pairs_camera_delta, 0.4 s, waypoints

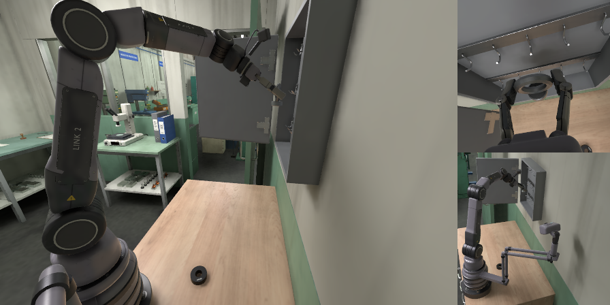R 136 -162 476, 80 59 10, -14 35 -93, 49. Camera 606, 0 -94 -35

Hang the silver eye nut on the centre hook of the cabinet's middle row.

position x=+9 y=-1 z=-3 rotation rx=+0.1 ry=-0.1 rz=-0.2 grip=-9
